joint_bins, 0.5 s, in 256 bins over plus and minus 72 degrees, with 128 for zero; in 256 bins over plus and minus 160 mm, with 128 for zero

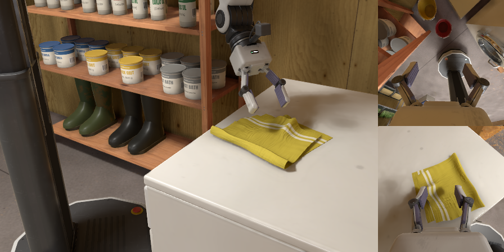R joints 97 0 103 -107 -50 7, 485 -406 914, 15 -73 -66, -98 -21 1, 62. L joints 115 0 95 0 -20 0, 564 248 986, 0 0 -100, 0 -100 0, 96. Torso joints 845. Camera 214 -1146 1252, 12 89 -44, 99 -16 -4

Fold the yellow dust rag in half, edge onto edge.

126 132 111 173 129 108 180 128 128 128 128 128 128 255 128
